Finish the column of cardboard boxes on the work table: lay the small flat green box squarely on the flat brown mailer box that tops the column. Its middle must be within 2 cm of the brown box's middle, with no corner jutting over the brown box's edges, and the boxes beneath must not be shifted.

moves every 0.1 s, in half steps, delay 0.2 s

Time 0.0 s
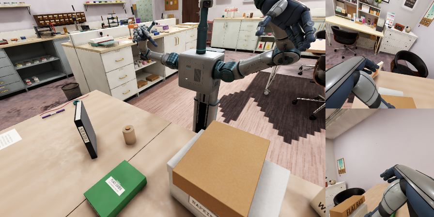C533 R484530460550539422442448437093t515490622i521603619m504605623r487605619l472601598e463577582 L581516357459561433410482539093t515510622i521397619m504395623r487394619l472398598e634545420

hold
Lt507496501i500497499m500499500
Lt534477501i501491496m500490498r500496499
Lt556447489i503477487m500481494r498486493l497496497
Lt552421469i505470479m500465482r497476485l494491493
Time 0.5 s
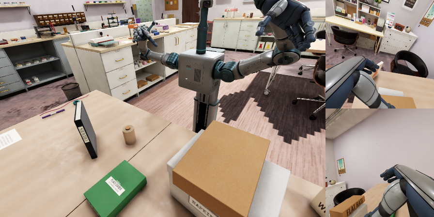C533 R484530460550539422442448437093t515490622i521603619m504605623r487605619l472601598e463577582 L581516357459561433410482539093t516509622i521396619m504395623r487394619l472398598e634545420

Lt517412455i504474478m501469481r496470477l491485487
Lt486432460r497478480l491485485
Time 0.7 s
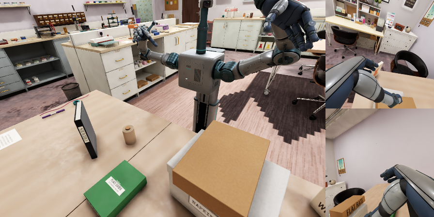C533 R484530460550539422442448437093t515490622i521603619m504605623r487605619l472601598e463578582 L581516357459561433410482539089t548490623i522387615m504386621r487390618l471398598e634545420

Lt478464479i501494493m500490491
Lt486488494i501498497m500493493
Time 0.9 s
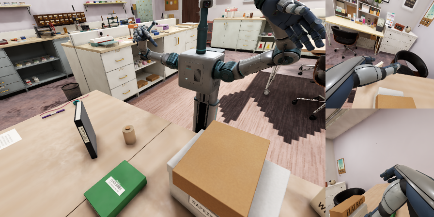C533 R484530460550539422442448437093t515490622i521603619m504605623r487605619l472601598e463577582 L581516357459561433410482539055t580434596i526366600m504362609r485371606l466389592e634545420

Lt493496499r499499498l499498497
L490508501500504498500t496498500
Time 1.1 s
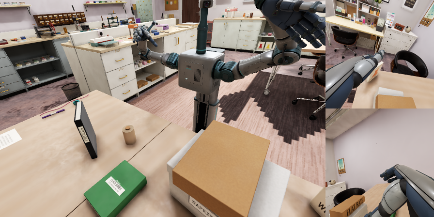C533 R484530460550539423442448437093t515490622i521603619m504605623r487605619l472601598e463577582 L581516357459561433410482539028t563401576i526361594m505355602r483360595l461381583e634545420

L474520503502510496500
L454534503504516496500t498499500m500499499
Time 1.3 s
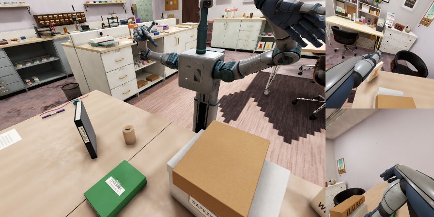C533 R484530460550539423442448437093t515490622i521603619m504605623r487605619l472601598e463577582 L581516357459561433410482539028t559398575i527360592m504351598r483359594l460379581e634545420

L438546505505522493500t499499499
L428554506507526491500
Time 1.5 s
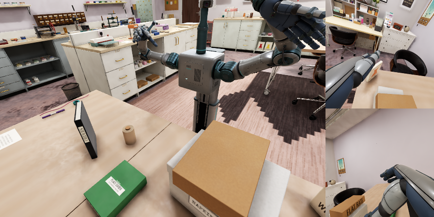C533 R484530460550539423443448437093t515490622i521603619m504605623r487605619l472601598e463577582 L577519358457563435411483543027t556397575i527360592m504350597r482359593l460379580e634546418

L426556506507528491500
L424556506507530491500
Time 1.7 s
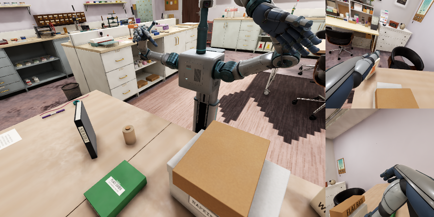C533 R484530460550539423442448437093t515490622i521603619m504605623r487605619l472601598e463577582 L570524358453565441415485551027t555396575i527360592m504349596r482359593l460379580e632548416

L426556508505530491500
L426556508505530491500
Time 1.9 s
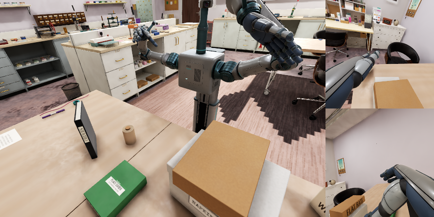C533 R484530460550539423442448437093t515490622i521603619m504605623r487605619l472601598e463577582 L564529359450568446419486557026t555396575i527360592m504349596r482359593l460379580e631550414

L424558506507528491500
L424558506507528489500
